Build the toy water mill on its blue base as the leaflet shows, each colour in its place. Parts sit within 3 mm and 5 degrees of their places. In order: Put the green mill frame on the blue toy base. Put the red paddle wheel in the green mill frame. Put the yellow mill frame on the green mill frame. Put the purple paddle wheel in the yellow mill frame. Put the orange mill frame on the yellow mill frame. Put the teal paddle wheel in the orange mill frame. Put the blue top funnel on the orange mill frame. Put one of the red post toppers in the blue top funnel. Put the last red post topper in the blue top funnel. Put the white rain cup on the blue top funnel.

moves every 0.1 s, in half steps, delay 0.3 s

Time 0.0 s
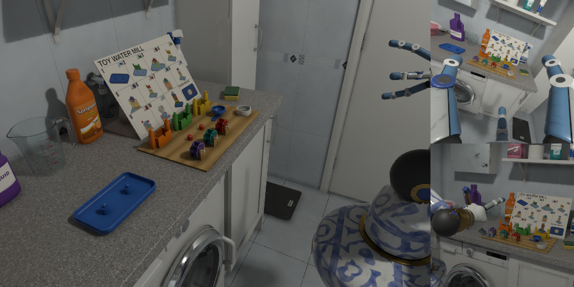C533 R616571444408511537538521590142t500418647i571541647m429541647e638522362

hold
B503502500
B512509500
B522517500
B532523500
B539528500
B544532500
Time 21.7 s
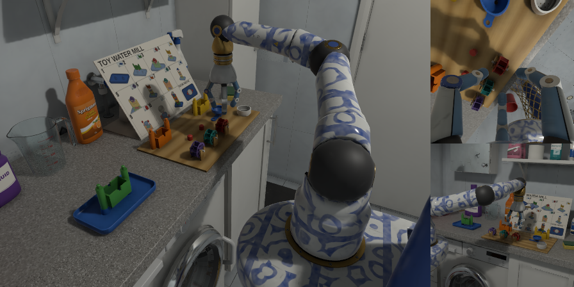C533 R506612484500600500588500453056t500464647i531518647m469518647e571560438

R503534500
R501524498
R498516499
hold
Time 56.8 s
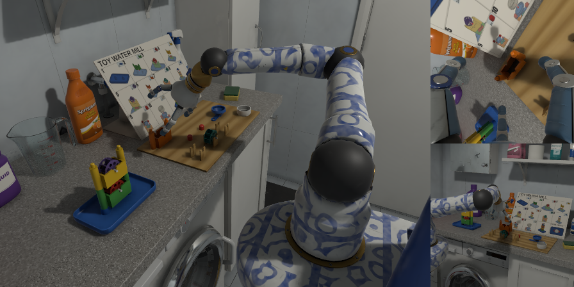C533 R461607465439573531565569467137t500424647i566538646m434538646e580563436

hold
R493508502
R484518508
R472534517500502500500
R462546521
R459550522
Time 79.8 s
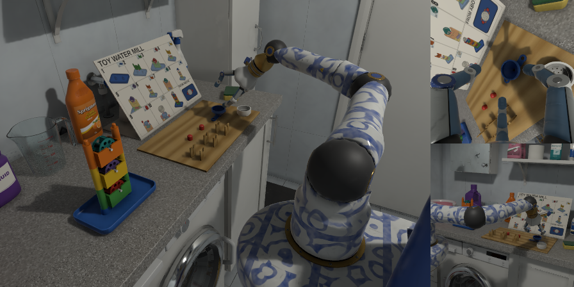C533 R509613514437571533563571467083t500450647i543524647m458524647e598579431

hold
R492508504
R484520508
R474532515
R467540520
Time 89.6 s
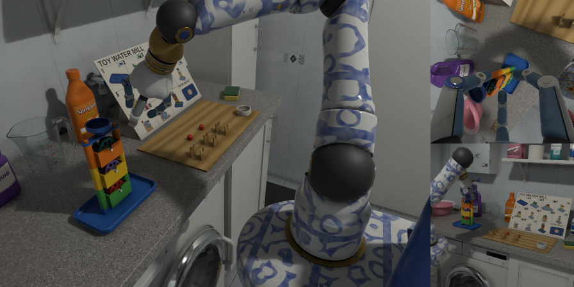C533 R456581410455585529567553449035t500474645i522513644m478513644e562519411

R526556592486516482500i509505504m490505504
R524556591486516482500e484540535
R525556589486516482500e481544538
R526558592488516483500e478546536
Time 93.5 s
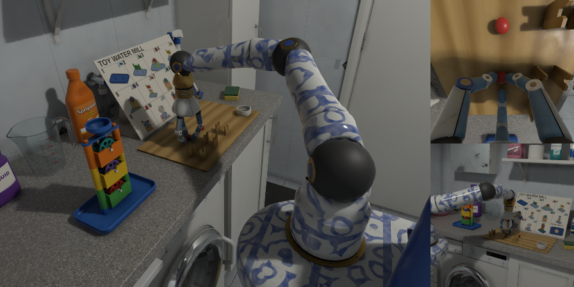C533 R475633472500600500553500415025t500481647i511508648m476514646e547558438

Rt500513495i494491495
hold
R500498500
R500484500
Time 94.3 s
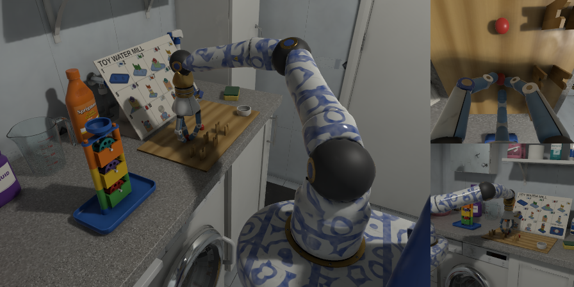C533 R475632472500600500553500415022t500482647i504510648m476514646e547557438

R478400463
R470406453
R466414442e478466476
R462424434
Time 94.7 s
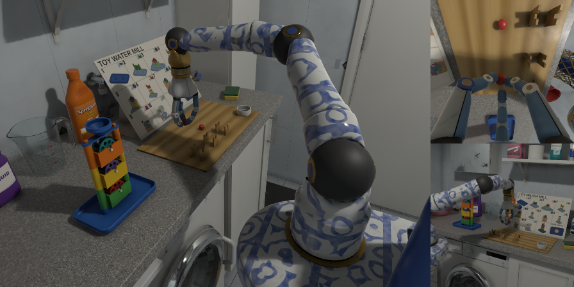C533 R473614469500600501553501415022t500483647i504510648m476514646e546548434

R458430429
R456436422
R454442418
R453450417499498502500
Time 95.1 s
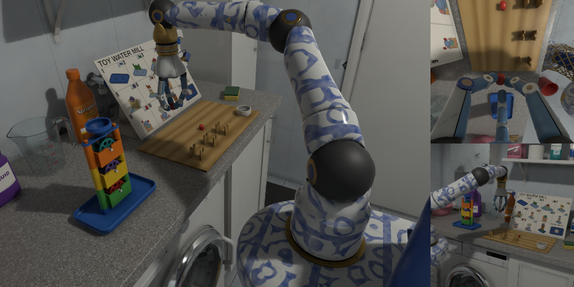C533 R466594457500600501553501415022t500483647i504510648m476514646e541540428

R451454413
R451458413
R451460413
R450462410e448494466
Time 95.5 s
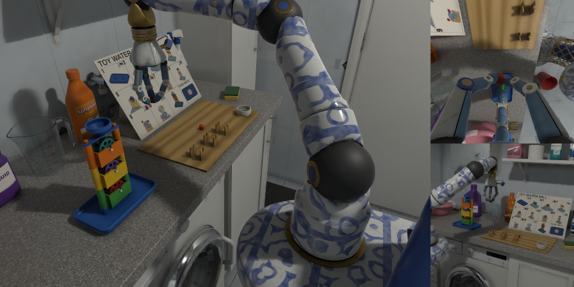C533 R456581439500600501553501415022t500483647i504510648m476514646e534533421

R450464410e445498464
R449468409e442496457
R449474409
R449482409
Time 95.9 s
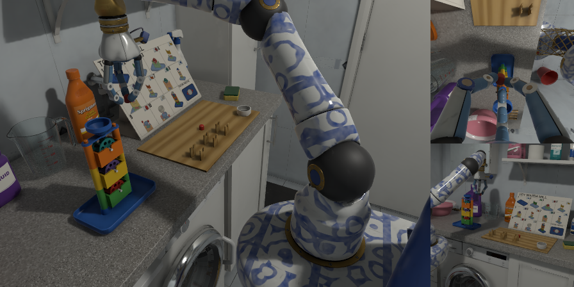C533 R445572419500600501553501416022t500483647i504510648m476514646e523529413

R451494413
R461516428
R473534450
R485534474
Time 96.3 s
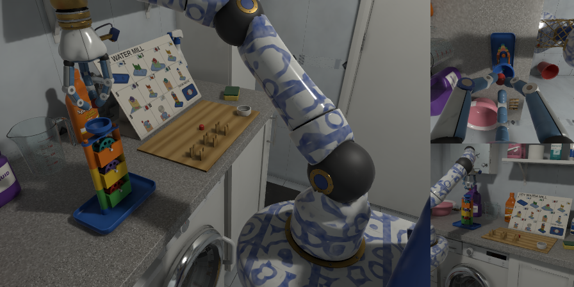C533 R434566399501600501553500415022t500483647i504510648m476514646e510529403

R494524491
R500512500
R502504501
hold
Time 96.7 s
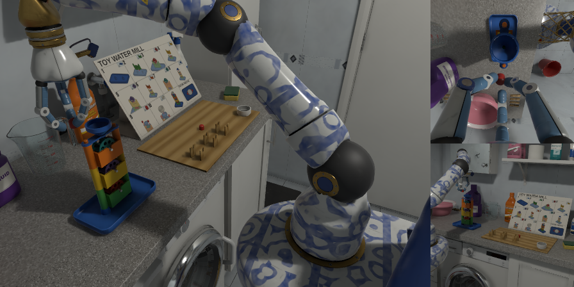C533 R427572387501600501553500416022t500483647i504510648m476514646e504531398

hold
hold
R508504506498496499500
R516510509500492497500
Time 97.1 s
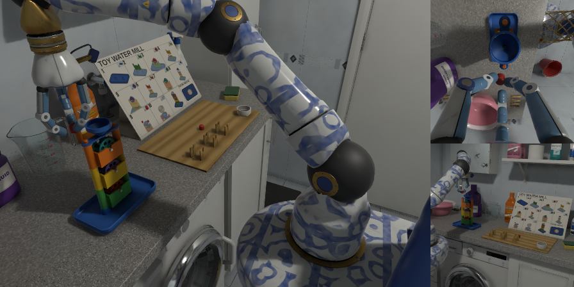C533 R427574387500600500553500415022t500483647i504510648m476514646e504531399

R514520508500494497500
R510526507
R505526504
R502522501
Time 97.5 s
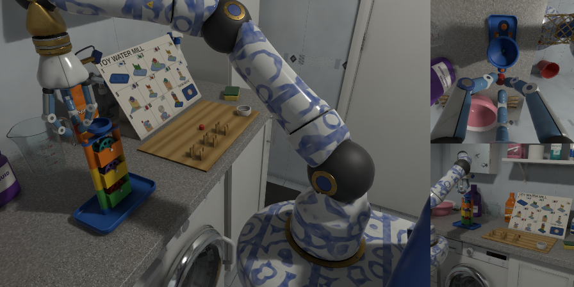C533 R429575388501600500556499417022t500483647i504510648m476514646e506531400

R500516500
R500514500
hold
R500502500
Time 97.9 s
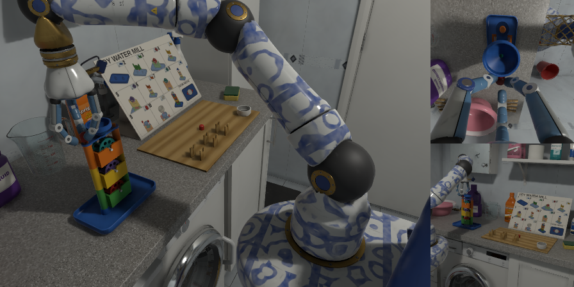C533 R430581388502600500557499418022t500483647i504510648m476514646e507532403

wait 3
R500500500t500500499i498495498
R500498500t500501500i499500500
R500496500t500499500i501500500m499501500
Rt500499500i502501500m498501500
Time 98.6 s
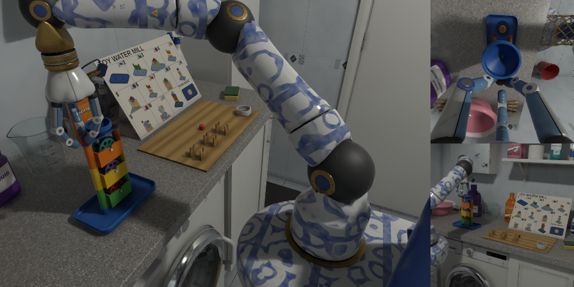C533 R430582388502600500557499418021t500483647i503510647m476514646e507532404

R500498500t500498500i503500500m497502500
R500494500t500498500i503501500m497502500
R500480500t500493499i512503499m493504500
R503464502500498500500t500492499i517504499m493504500
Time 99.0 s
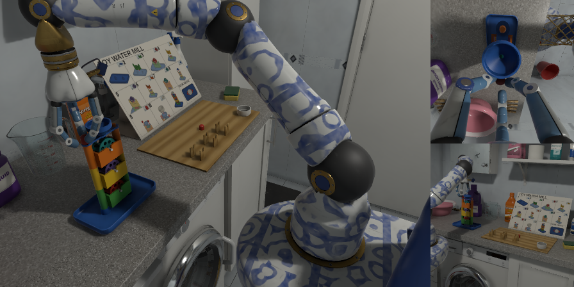C533 R430582388502600500557499418025t500480648i504511648m475514646e507532403

R510444517500492500500t500494499i516503499m496502500
R520432537500484500500m500501500
R535454564500480500500i505500500m502499500e526494522
R545490584500478500500m504498500
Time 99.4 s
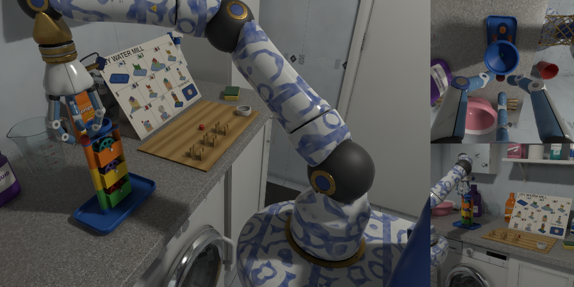C533 R430577389502600500557499418038t500474647i514513647m469518646e507531402

R549516594500478500500m504498500
R551528591500478500500m504497500
R549534587501478498500m504498500
R547538588501478498500m504498500
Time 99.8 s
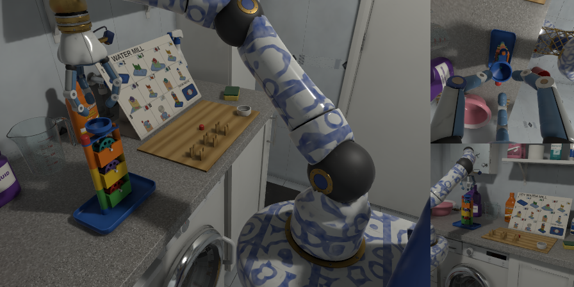C533 R437568402501600500568499427045t500472646i524514646m469518646e513529406

R547542588500478500500e545526546
R547544588500478500500
R548544586500478500500
R546546585500478500500
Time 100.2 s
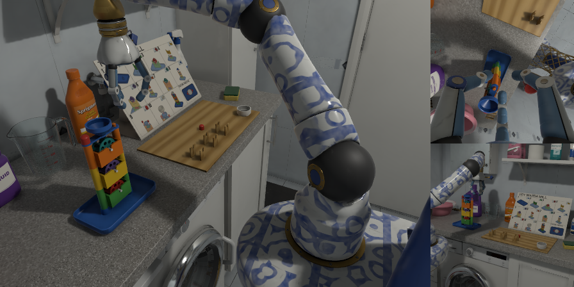C533 R448575422501600500580499440042t500472646i524514646m474515646e526532417

R546544585500478500500
R548544586500478500500
R548544586501480498500
R546544585501480498500e527538528
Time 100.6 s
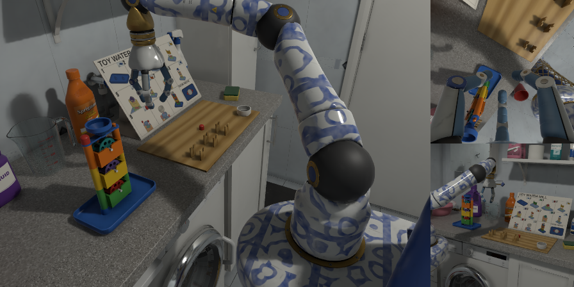C533 R458585441501600500589499454041t500472646i524514646m476514646e536538426

R545546586500478500500
R547546588502478501500
R546544585502478501500
R547544583502478501500
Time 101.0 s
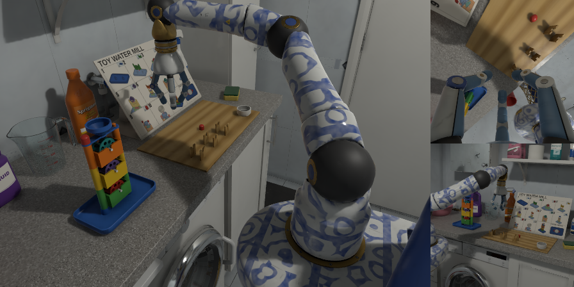C533 R469595460501600500595499470041t500472646i524514646m476514646e542546432

R544550581503478500500
R539554574503478500500
R531552558500482500500
R523548542501486498500
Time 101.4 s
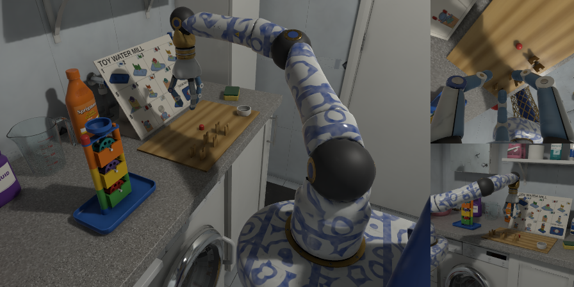C533 R479606479500600499599500487041t500472646i524514646m476514646e546554437

R510536523503490500500
R503524510
R502510504502498501500
R500502500
